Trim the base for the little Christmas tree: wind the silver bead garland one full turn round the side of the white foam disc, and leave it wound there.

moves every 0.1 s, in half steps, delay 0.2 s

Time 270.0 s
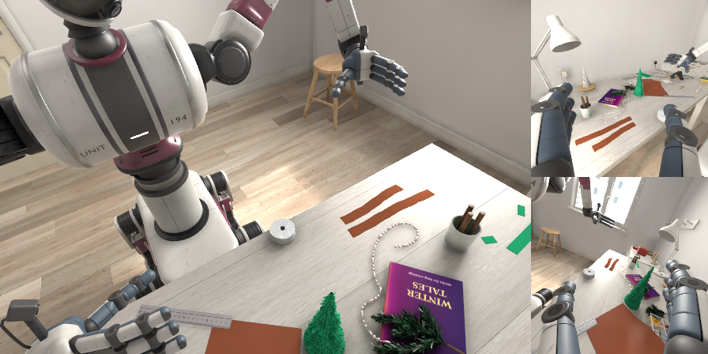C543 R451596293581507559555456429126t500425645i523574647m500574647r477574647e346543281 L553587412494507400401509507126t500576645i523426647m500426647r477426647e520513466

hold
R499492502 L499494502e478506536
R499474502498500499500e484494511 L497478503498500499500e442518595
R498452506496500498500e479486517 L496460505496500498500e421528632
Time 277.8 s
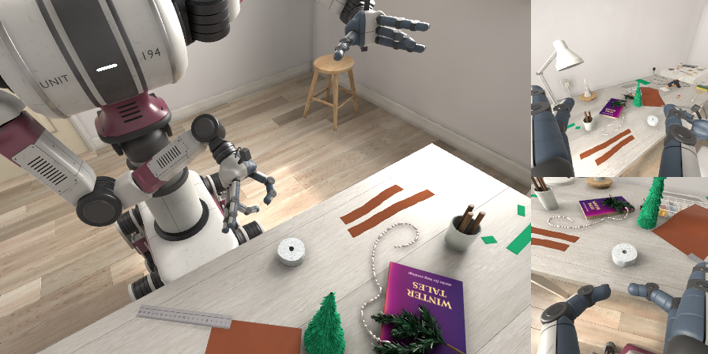C543 R485633363552557436429487431022t500479629i523601631m500519631r477601631e385624370 L553565412494507400401509507126t500576645i523399630m500426647r477399630e497529511

R452500475 L506534461515510491500t500489500m500511500
R435500463e439514474 L510546448522512485500t500491499m500511499
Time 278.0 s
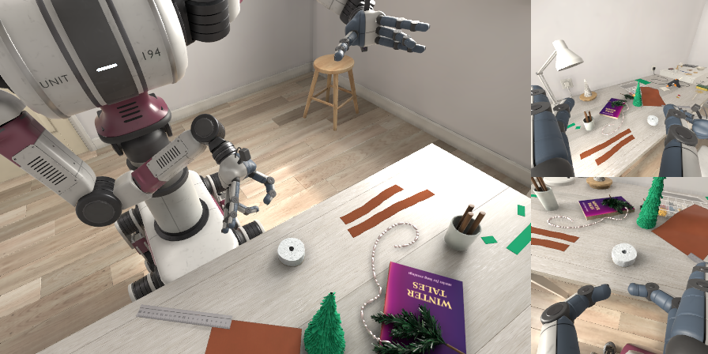C543 R483633362552557436429487431022t500479629i523601631m500519631r477601631e383625369 L553566411493509401401510508123t500572646i523399631m500431647r477399631e499529510

R425500457e426512470 L511552439527514483500t500492500m500511500
R421500455e423508467 L511556435529516484500t500493500m500511500
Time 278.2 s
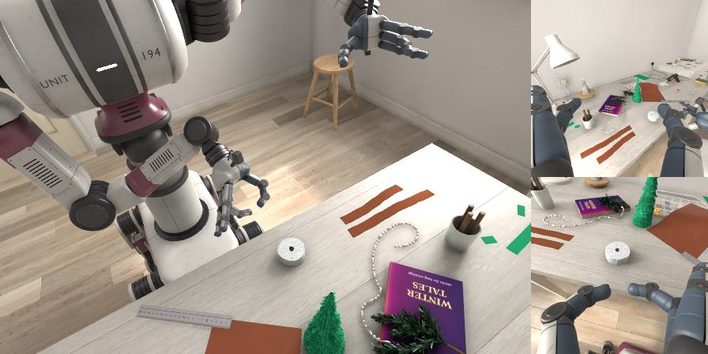C543 R478633359552557436429487431022t500479629i523601631m500519631r477601631e376626366 L554570406489515402402513513109t500565645i523399631m500438647r477399631e505528506

R421500455e422504464 L511558435527518483500t500494500m500512500
R421502455e420500463 L511558435528516481500t500493500m500512497
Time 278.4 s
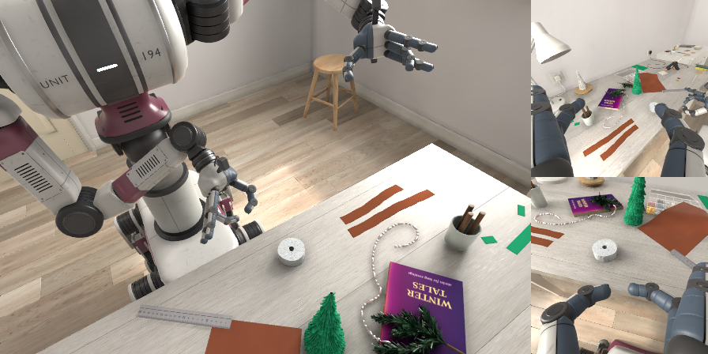C543 R469633354552557436429488431022t500479629i523601631m500519631r477601631e368627362 L555576400485526405404518520097t500560645i523399631m500445647r477399631e512527501

R420502454e418494462 L511556435528516481500t500493500m500512493
R420500454e416488463 L509556434528516481500t500492499m500513486
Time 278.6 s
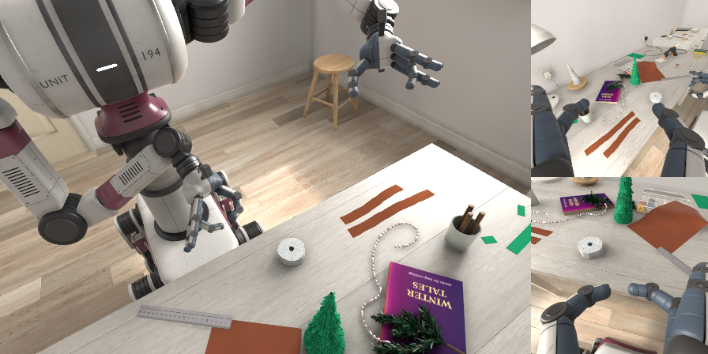C543 R461633350552557437429488431022t500479629i523601631m500519631r477601631e359627358 L556583393480536409407521529087t500557646i523399631m500452647r477399631e520527496

R421500455e413480465 L509556434528516481500t500491499m500512486
R421500457e410474466 L511554435527516483500t500491496m500510490
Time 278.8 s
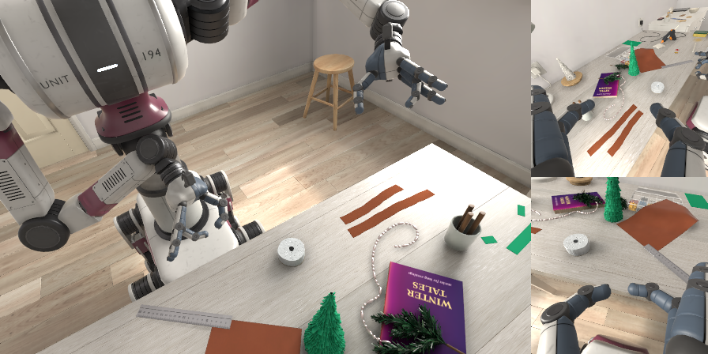C543 R452633345552557436429488431022t500479629i523601631m500519631r477601631e349626354 L557589386477547415410524537075t500553646i523399631m500460642r477399631e526528489

R421502457e410468466 L510552437527516483500t500490493m500510496
R425502457e412464466 L509552439528516481500t500491490m500511499
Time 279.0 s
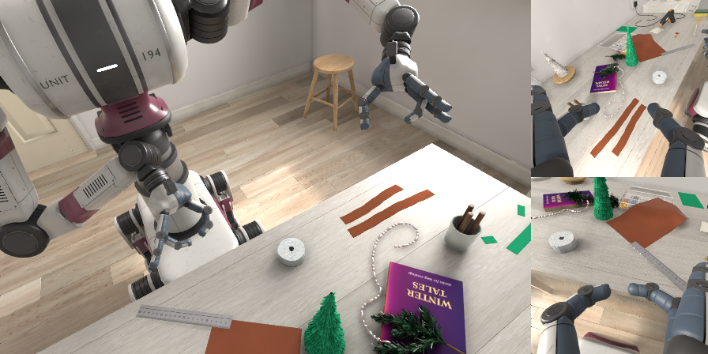C543 R444633340552557437429488431022t500480629i523601631m500519631r477601631e340623350 L558595379475556421415526545062t500549645i523399631m500469633r477399631e532531482

R435500463 L508552440528516481500t500487486m500505500
R451500472 L509550443528516481500t500489489m500505500
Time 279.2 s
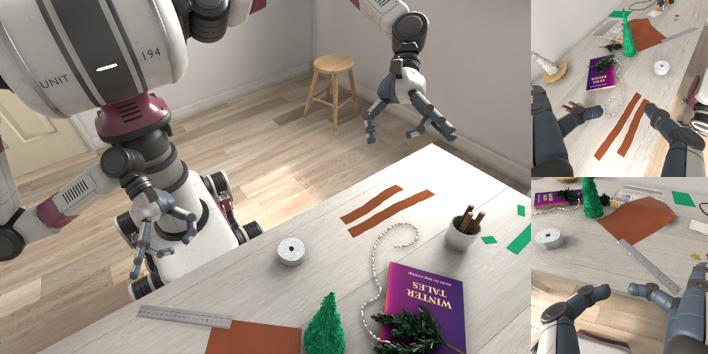C543 R435633336552557436429488431022t500480629i523601631m500519631r477601631e330619346 L559601372474565429419526553051t500542641i523399631m500474631r477399631e537536475

R470500483 L509550443528516480500t500491493m500503500
R488500493 L511550439528516480500t500494498
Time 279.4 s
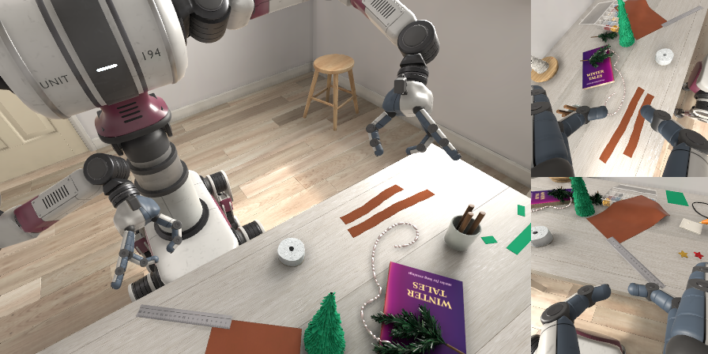C543 R429633332552557436429488431022t500480629i523601631m500519631r477601631e323615343 L560607366474574437424525561039t500535633i523399631m500478630r477399631e541544468

L509550439528516481500t500494500
L508550440528518481500t500492501
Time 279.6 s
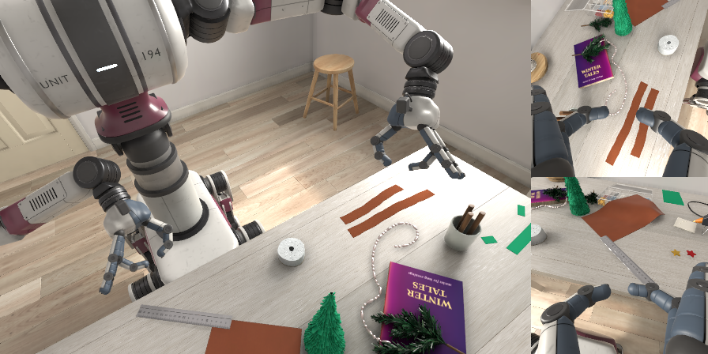C543 R426633330552557436429487431022t500480629i523601631m500519631r477601631e322614343 L561612360476581447430523568032t500530628i523399631m500480630r477399631e544552459

L508552442528518480500t500495500i500499499m500503499r500499499
L508552442528518480500m500501500
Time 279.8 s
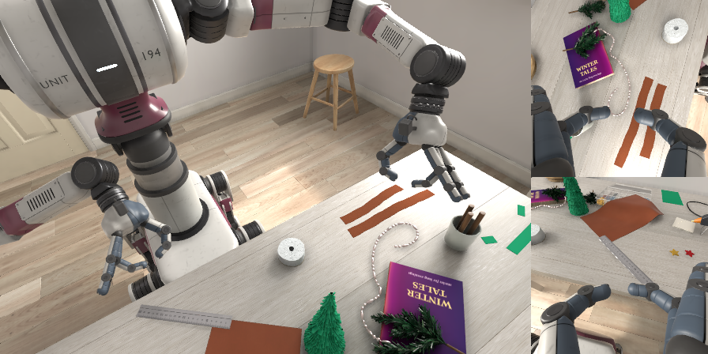C543 R426633330552557436429487431022t500480629i523601631m500519631r477601631e322614343 L562618354478587457436520574028t500527629i523399631m500481630r477399631e546558449

L506550450525516482500t500499499m500504499
L504550465519512486500t500495498i500501501m500508497r500501501
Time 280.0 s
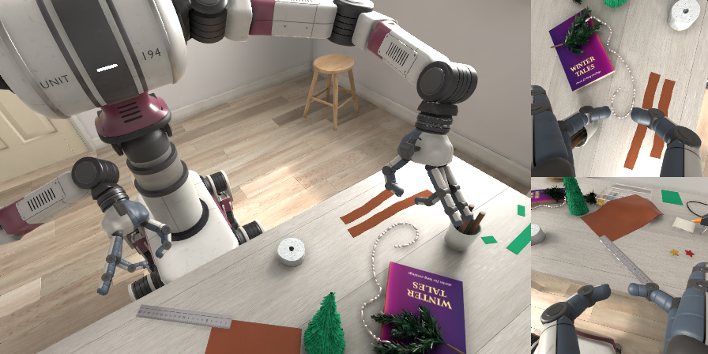C543 R426633330552557436429487431022t500480629i523601631m500519631r477601631e322614343 L563622349480592465440517579025t500523629i523399631m500481630r477399631e546561443

L502552479513508490500t500499500i500498498m500501500r500498498e490526452
L500554489508506492500t500499501i500497497m500496501r500497497e489526469
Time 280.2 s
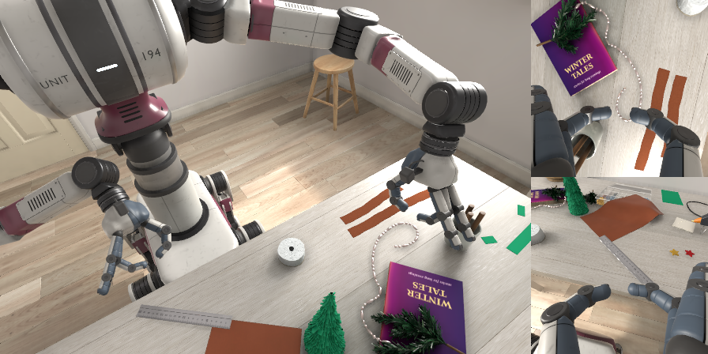C543 R426633330552557436429487431022t500480629i523601631m500519631r477601631e322614343 L564629343485596477447512584022t500522628i523400631m500483630r477400631e546565429

L500554496504504495500t500500501i500497497m500494502r500497497e491522481
L500546500503502497500i500497497r500497497e493518486
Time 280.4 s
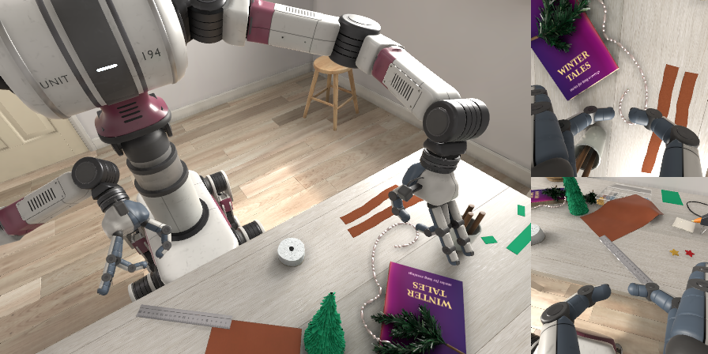C543 R426633330552557436429487431022t500480629i523601631m500519631r477601631e322614343 L564635341487597481450510586017t500521628i523400632m500486629r477400631e545568425

L500534500503502497500i500496497
Lr500496497
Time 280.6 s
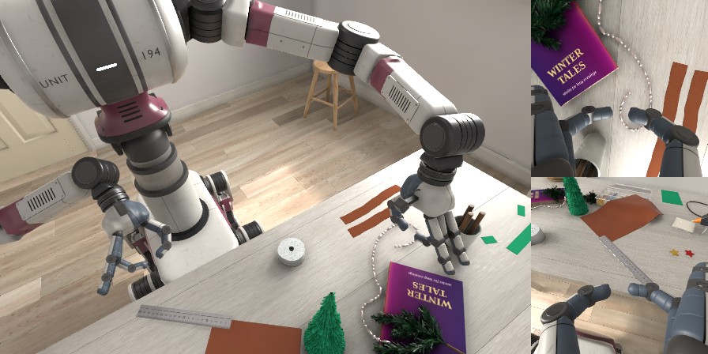C543 R426633330552557436429487431022t500480629i523601631m500519631r477601631e322614343 L564639341488598483451509587021t500521629i523400631m500482630r477400631e544569424

Li500497498
hold
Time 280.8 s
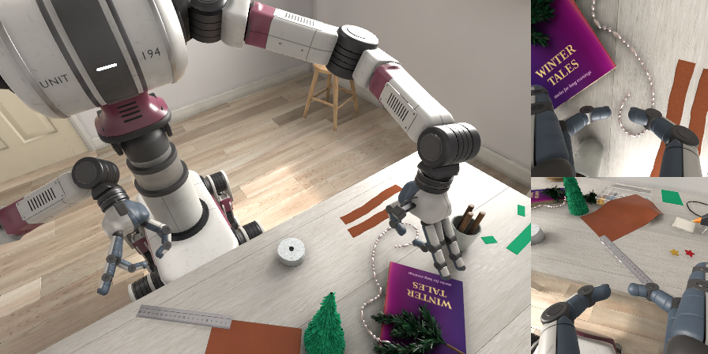C543 R426633330552557436429487431022t500480629i523601631m500519631r477601631e322614343 L564643341489598484452508587022t500521629i523399630m500481630r477400631e544571423

Lr500499499
L500502500i500501501
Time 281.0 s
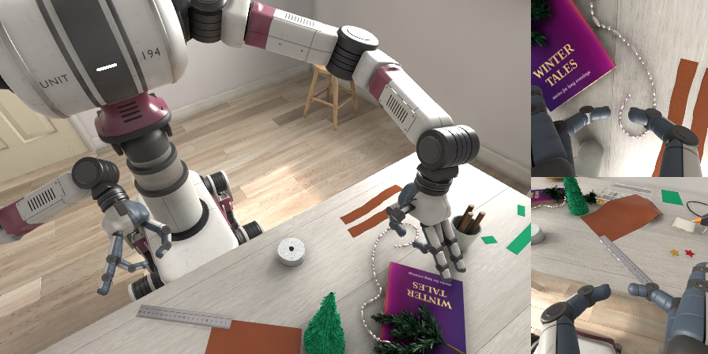C543 R426633330552557436429487431022t500480629i523601631m500519631r477601631e322614343 L564643341489598484452509587022t500521629i523396628m500481630r477398629e544571423

L499506502
L499508502
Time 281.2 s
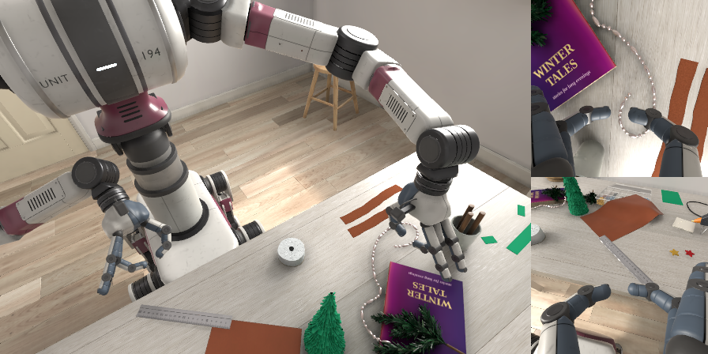C543 R426633330552557436429487431022t500480629i523601631m500519631r477601631e322614343 L564643341489598484452509587022t500521629i523398629m500481630r477397629e544571423

L499508502
L497508501
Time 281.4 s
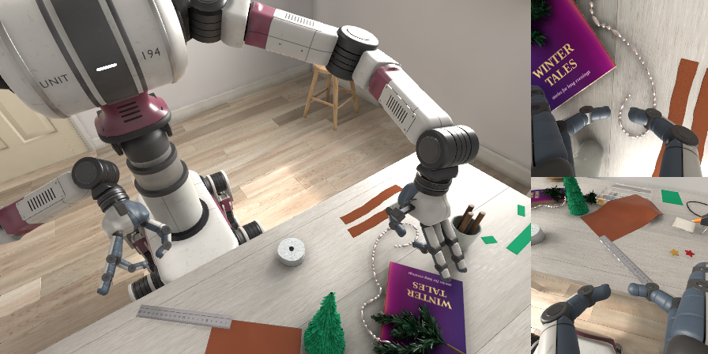C543 R426633330552557436429487431022t500480629i523601631m500519631r477601631e322614343 L564644341489598484452509587022t500521629i523398630m500481630r477397629e543571423

L497510501
L499510502
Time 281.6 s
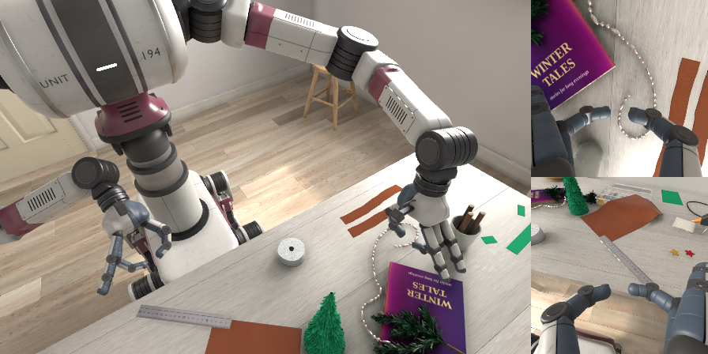C543 R426633330552557436429487431022t500480629i523601631m500519631r477601631e322614343 L564645341489598484452509587022t500521629i523398629m500481630r477397629e543571423

L499508502
L500508500
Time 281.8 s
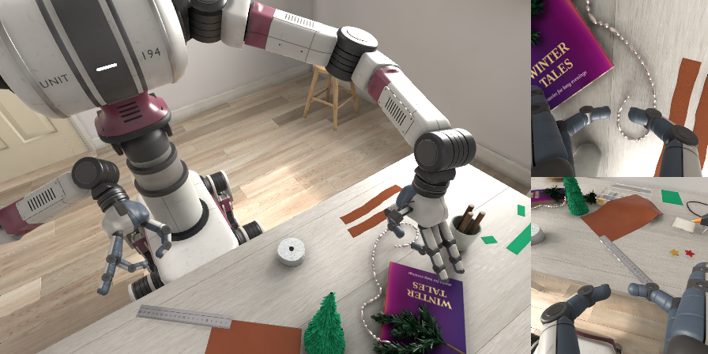C543 R426633330552557436429487431022t500480629i523601631m500519631r477601631e322614343 L564646341489598484452509587022t500521629i523398629m500481630r477397629e543571423

L500510500
L500512500
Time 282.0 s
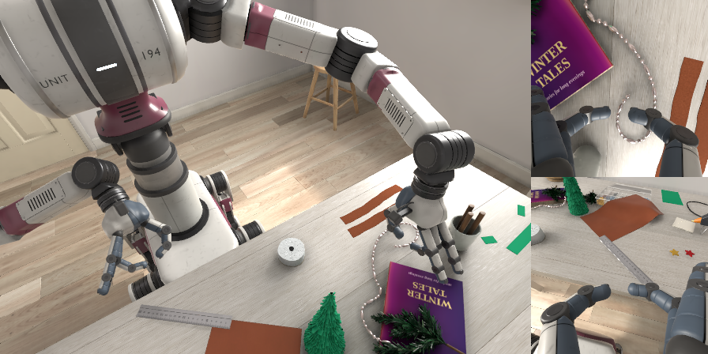C543 R426633330552557436429487431022t500480629i523601631m500519631r477601631e322614343 L564647341489598484452509587022t500521629i523398629m500481630r477397629e543572423

L498512499
L498510499
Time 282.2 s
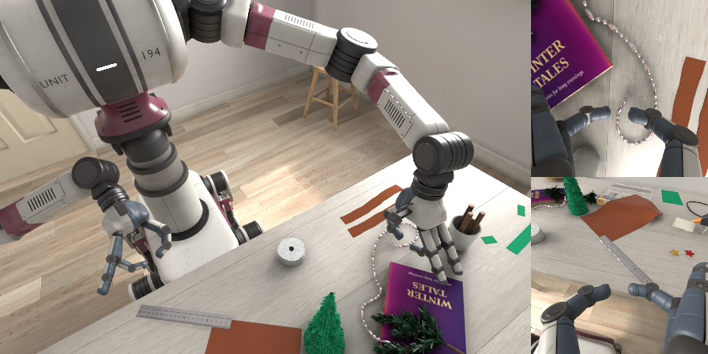C543 R426633330552557436429487431022t500480629i523601631m500519631r477601631e322614343 L564648341489598484452509587022t500521629i523398629m500481630r477397629e543572423

L500510500
L502512501
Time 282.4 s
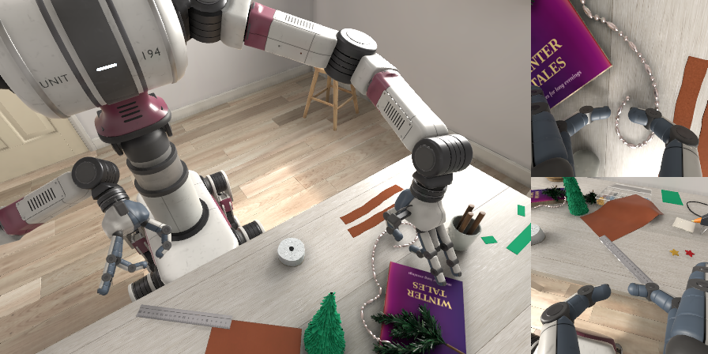C543 R426633330552557436429487431022t500480629i523601631m500519631r477601631e322614343 L564649341489598484452509587022t500521629i523398629m500481630r477397629e543573422

L500512500500498500500
L500500500500500500500
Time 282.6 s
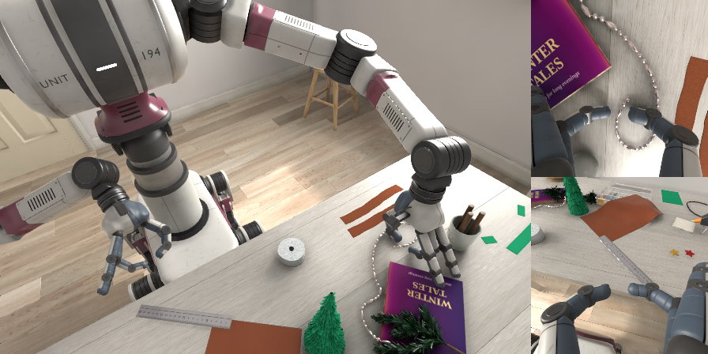C543 R426633330552557436429487431022t500480629i523601631m500519631r477601631e322614343 L564650341489598484452509587022t500521628i523398629m500481630r477397629e543573422

hold
Lt500501502
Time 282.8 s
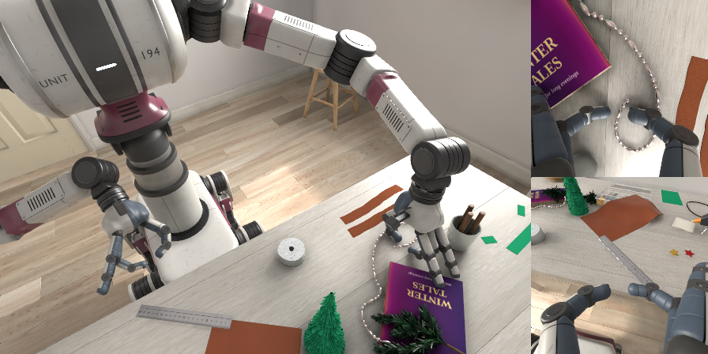C543 R426633331552557436429487431022t500480629i523601631m500519631r477601631e322614343 L563650341489598484451508587021t500520627i523398629m500481630r477397629e543573422

hold
hold
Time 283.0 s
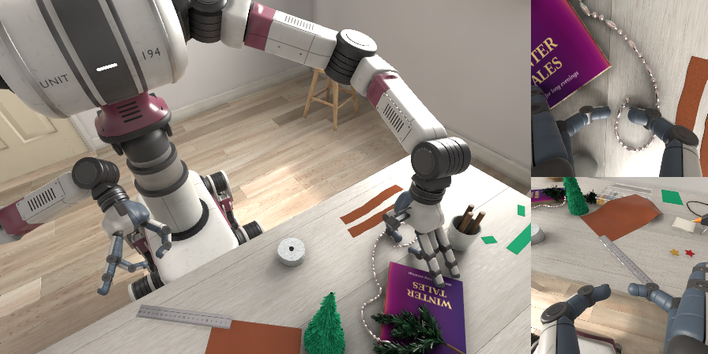C543 R426633330552557436429487431022t500480629i523601631m500519631r477601631e322614343 L564650341489598484452508587021t500520628i523398629m500481630r477397629e543573422

hold
L502500501498498499500t500495500m500505500
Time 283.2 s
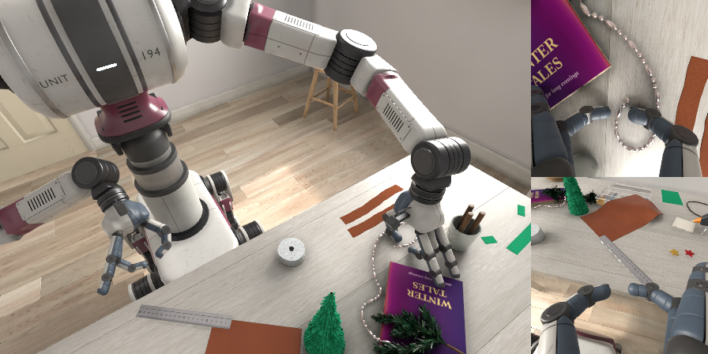C543 R426633330552557436429487431022t500480629i523601631m500519631r477601631e322614343 L564650341489598484452508587022t500520629i523398629m500481630r477397629e543573422

hold
Lm500505500
Lt500496500m500505500
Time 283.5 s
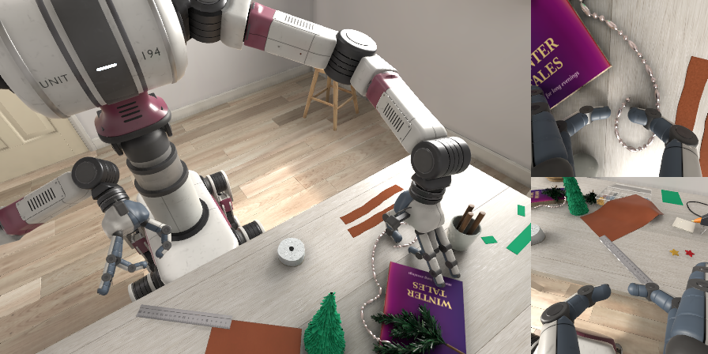C543 R426633330552557436429487431022t500480629i523601631m500519631r477601631e322614343 L564650341489598484451509587021t500520629i523398629m500482630r477397629e543573423

Lm500505500
Lt500497500m500505500
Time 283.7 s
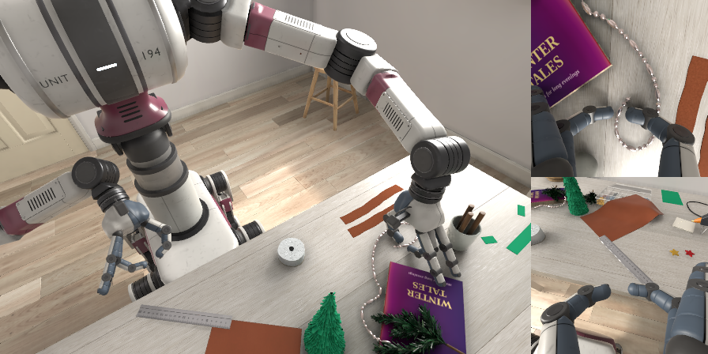C543 R426633330552557436429487431022t500480629i523601631m500519631r477601631e322614343 L564650341489598483451509587013t500516629i523398629m500486630r477397629e543573423

Lt500497500m500505500
Lt500496500m500505500
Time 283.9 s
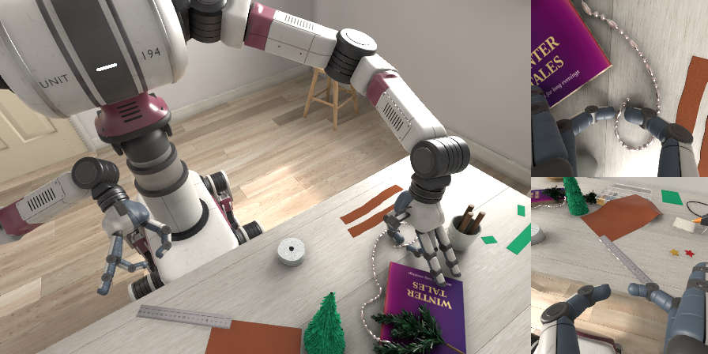C543 R426633330552557436429487431022t500480629i523601631m500519631r477601631e322614343 L564650341489598483451509587008t500515629i523398629m500489631r477397629e543573423

Lt500496500m500505500
Lt500496500m500505500
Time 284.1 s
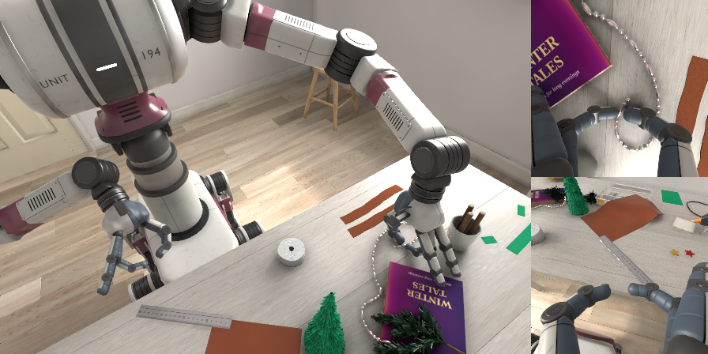C543 R426633330552557436429487431022t500480629i523601631m500519631r477601631e322614343 L564650341489598483451509587004t500513629i523398629m500491631r477397629e543573423

Lt500495500m500505500
Lt500495499m500506499
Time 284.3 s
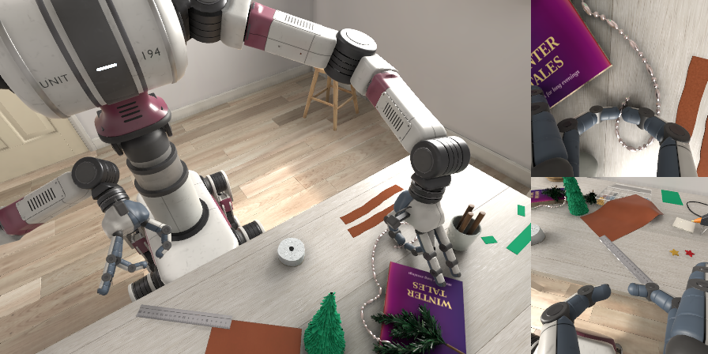C543 R426633330552557436429487431022t500480629i523601631m500519631r477601631e322614343 L564650341489598483451509587000t500511629i523398629m500494631r477397629e543573423

L500498500t500499498m500502498
L501482498498498504500t500496497i500501501m500507496r500503502
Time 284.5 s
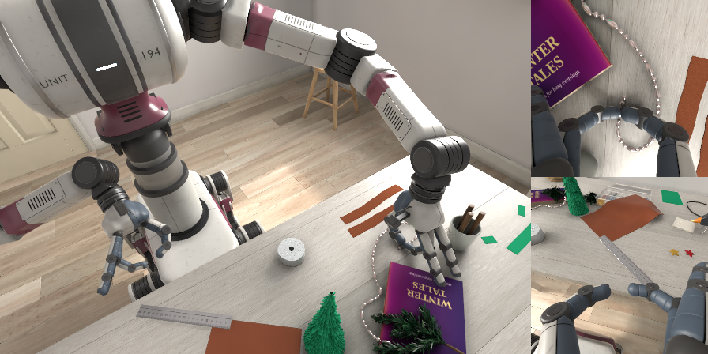C543 R426633330552557436429487431022t500480629i523601631m500519631r477601631e322614343 L564650341489598483451509587000t500511630i523398629m500494632r477397629e543572423

L501464498497496507500t500493495i500504504m500511493r500506505
L498448499494496508500t500493496i500508507m500510494r500506505
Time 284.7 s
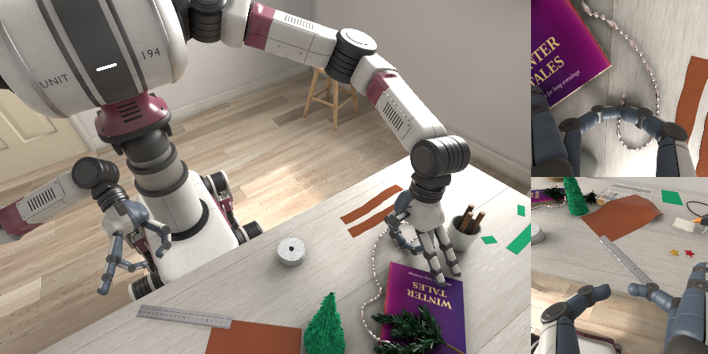C543 R426633330552557436429487431022t500480629i523601631m500519631r477601631e322614343 L564649341489598483451509587000t500511630i523398629m500494632r477397629e543572423

L497442503494496508500t500495497m500507496r500506505
L494436508494496508500i500507505r500506505e508480527
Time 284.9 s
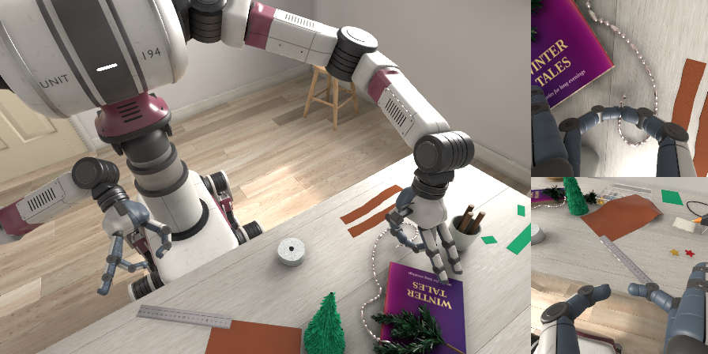C543 R426633330552557436429487431022t500480629i523601631m500519631r477601631e322614343 L564644341487597482449509586000t500511630i523400631m500494632r477401632e544570425

L490430513493494510500r500507505e508480536
L483418519493494512500r500507504e510472543
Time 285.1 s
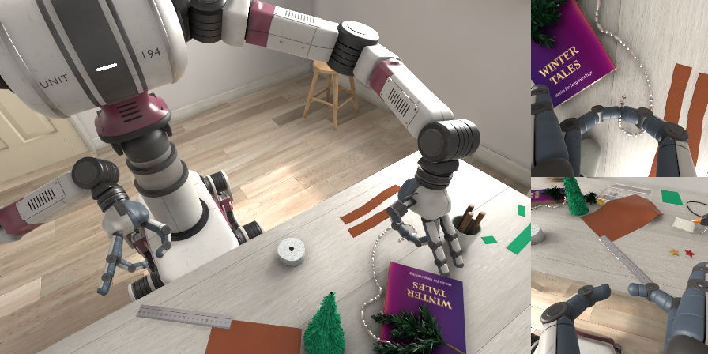C543 R426633330552557436429487431022t500480629i523601631m500519631r477601631e322614343 L563638341484596479448510585000t500511630i523404635m500494632r477404634e545567428

L477406523492494514500i500505503m500508495r500506504e509466550
L474400526492494514500t500494496i500507504m500509494r500507504e506462551
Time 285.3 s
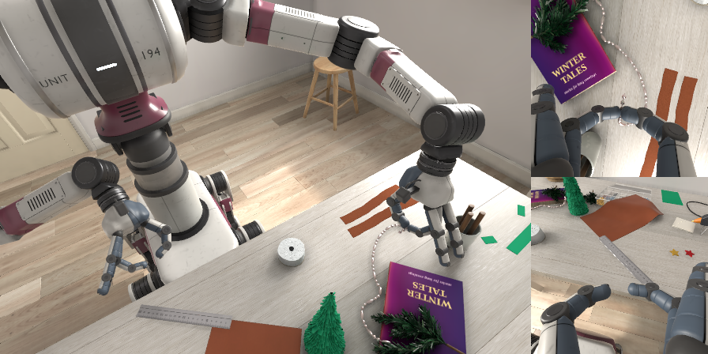C543 R426633330552557436429487431022t500480629i523601631m500519631r477601631e322614343 L562632343482596477446510584000t500511630i523408637m500494632r477407637e546566430

L475400526492494514500t500493496i500507504m500510494r500507504e504466547
L475398526491494516500t500492495i500507504m500511493r500507504e502462546
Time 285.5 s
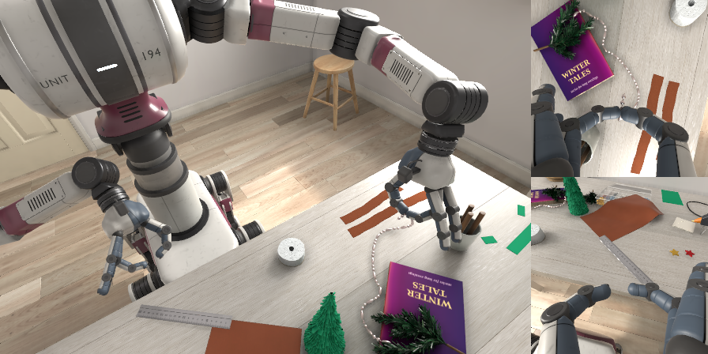C543 R426633330552557436429487431022t500480629i523601631m500519631r477601631e322614343 L559620346478594473443510582000t500511630i523410639m500494632r477411640e547560438

L475398526491494516500i500507504m500512493r500506503e502454545
L475396526491494516500i500506503m500513492r500505502
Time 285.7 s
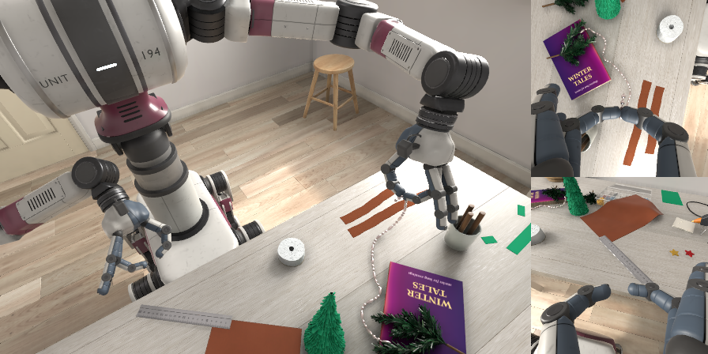C543 R426633330552557436429487431022t500480629i523601631m500519631r477601631e322614343 L556609348474591469441510580000t500511630i523414641m500494632r477416642e547556443

L474398526491494516500
L474398526492494514500i500503501r500502501
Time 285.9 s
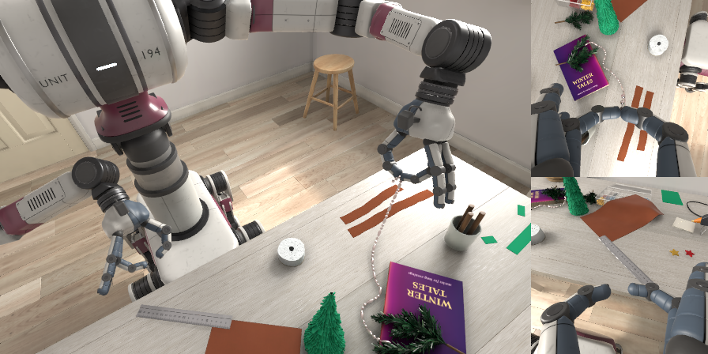C543 R426633330552557436429487431022t500480629i523601631m500519631r477601631e322614343 L554598351470589465438510578000t500511630i523418643m500494632r477419644e547551448

L475398526492492514500
L476398525491492516500
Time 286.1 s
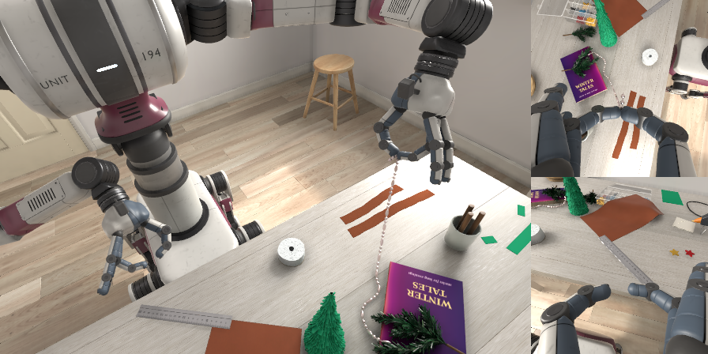C543 R426633330552557436429487431022t500480629i523601631m500519631r477601631e322614343 L551587354467586461436509576000t500511630i523421645m500494632r477422645e547548452

L474400524491494516500
L474400526490494513500
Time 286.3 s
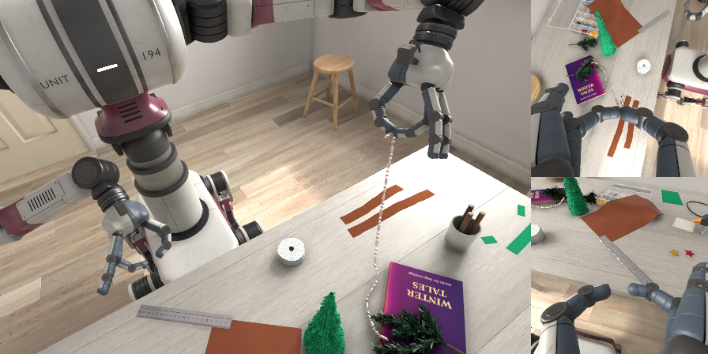C543 R426633330552557436429487431022t500480629i523601631m500519631r477601631e322614343 L548575356464583457433509574000t500511630i523422645m500494632r477422645e546545456

L472400525489494515500
L465408515490494518500
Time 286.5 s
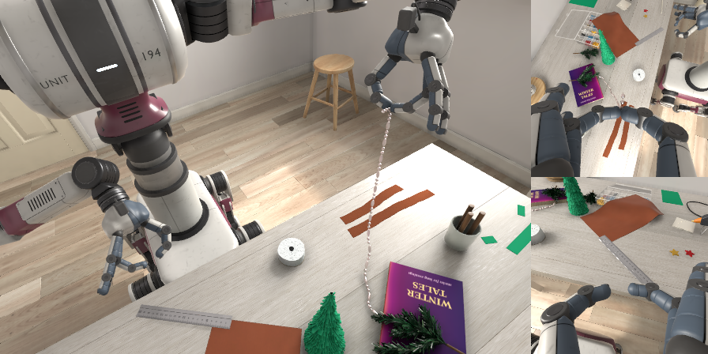C543 R426633330552557436429487431022t500480629i523601631m500519631r477601631e322614343 L545565359461579454431508572000t500511630i523422645m500494632r477422645e545543459

L458420501490492518500
L452448486491492516500
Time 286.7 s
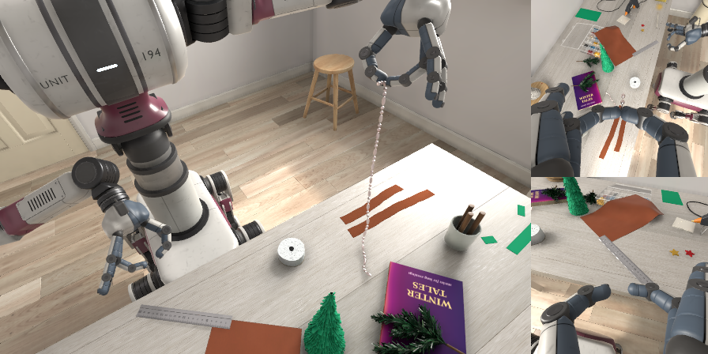C543 R426633330552557436429487431022t500480629i523601631m500519631r477601631e322614343 L542554361458575449429507570000t500511630i523422645m500494632r477422645e544541461

L449474471490494513500
L449500461493496512500
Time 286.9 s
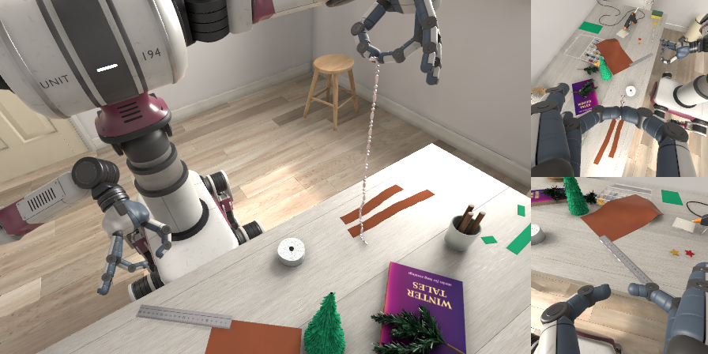C543 R426633330552557436429487431022t500480629i523601631m500519631r477601631e322614343 L537546361455571446426505567000t500511630i523422645m500494632r477422645e544540461

L454516456493496510500m500512493
L456526455495496507500t500493495m500511493
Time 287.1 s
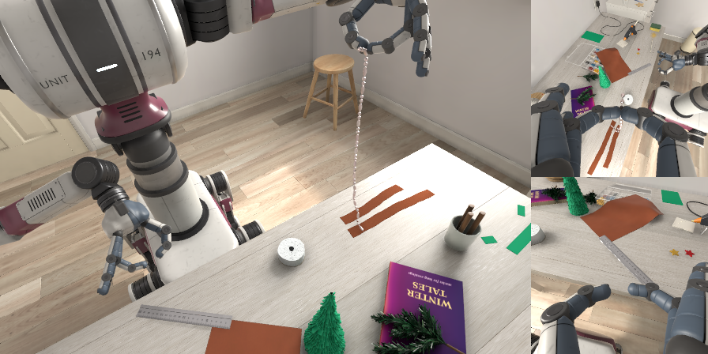C543 R426633330552557436429487431022t500480629i523601631m500519631r477601631e322614343 L533544359454568443425504566000t500511630i523422645m500494632r477422645e544540461

L460530457495496507500t500492495
L460532457495498507500t500493495
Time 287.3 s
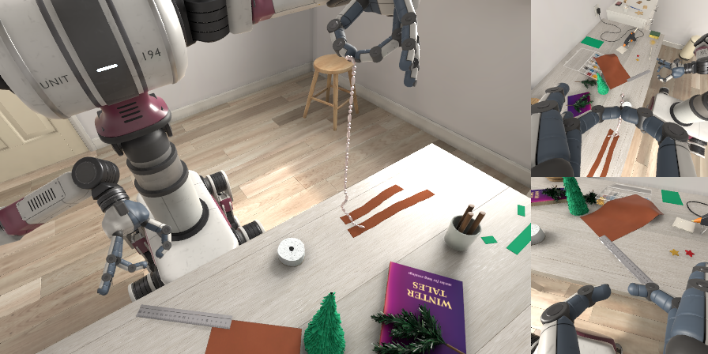C543 R426633330552557436429487431022t500480629i523601631m500519631r477601631e322614343 L526546352452565441423502564000t500511630i523422645m500494632r477422645e545541459

L461532455495498507500t500494496m500510494r500501500
L463532455496496505500m500509495
